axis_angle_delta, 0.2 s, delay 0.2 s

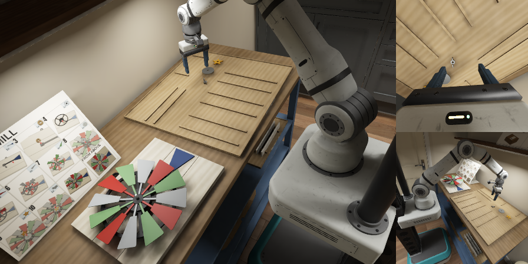R 676 -140 116, 1 1 -100, 46 89 1, 78. Base. Camera -30 615 744, 51 -50 -70, -78 -61 -13

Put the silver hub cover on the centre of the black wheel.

position: 3.0 -9.3 -2.4; rotation: -0.81 -0.56 -0.18 0.3
base: 0.0 0.0 0.0
